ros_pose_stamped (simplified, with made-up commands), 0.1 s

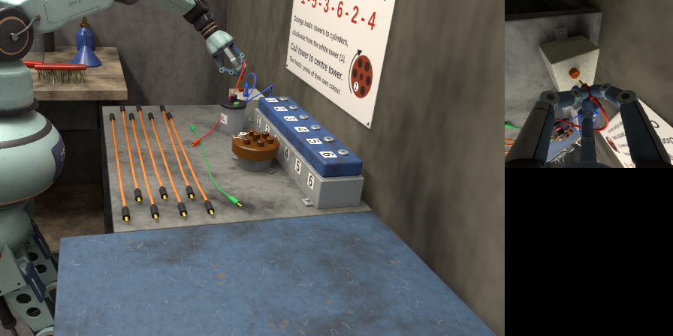R 663 362 136, 56 -40 -72, 61 -39 69, 7, tips 0 -10 144, 12 4 145, -11 4 145. Base. Camera 192 -1217 552, 30 86 -42, 95 -29 8
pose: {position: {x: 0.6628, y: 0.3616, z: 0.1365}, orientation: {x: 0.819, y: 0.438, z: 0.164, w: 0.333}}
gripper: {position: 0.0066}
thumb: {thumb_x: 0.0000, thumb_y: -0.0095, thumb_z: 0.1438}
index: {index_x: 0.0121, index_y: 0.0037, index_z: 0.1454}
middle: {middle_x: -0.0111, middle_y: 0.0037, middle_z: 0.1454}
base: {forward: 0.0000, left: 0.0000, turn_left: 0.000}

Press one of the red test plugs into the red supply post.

pose: {position: {x: 0.6653, y: 0.3597, z: 0.1345}, orientation: {x: 0.817, y: 0.438, z: 0.165, w: 0.335}}
gripper: {position: 0.0000}
thumb: {thumb_x: 0.0000, thumb_y: -0.0079, thumb_z: 0.1430}
index: {index_x: 0.0040, index_y: 0.0024, index_z: 0.1418}
middle: {middle_x: -0.0038, middle_y: 0.0017, middle_z: 0.1415}
